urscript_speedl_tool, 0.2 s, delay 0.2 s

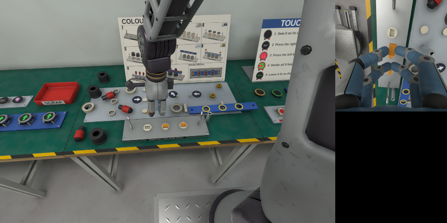R -42 424 349, -6 100 -5, -16 4 99, 10, tips 18 -11 146, 18 15 146, -18 5 145, -18 -6 145. Base. Head -4 51. Camera 546, 0 78 63, 100 0 0

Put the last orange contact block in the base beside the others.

speedl(in_tool([0.002, 0.004, 0.074, 0.01, 0.00, -0.05]), a=5)
rq_move(255)
set_thumb([0.000, 0.000, 0.000])
set_index([0.000, 0.000, 0.000])
set_middle([0.000, 0.000, 0.000])
set_ring([0.000, 0.000, 0.000])
set_base([0.000, 0.000, 0.00])
set_head([0.00, 0.00])
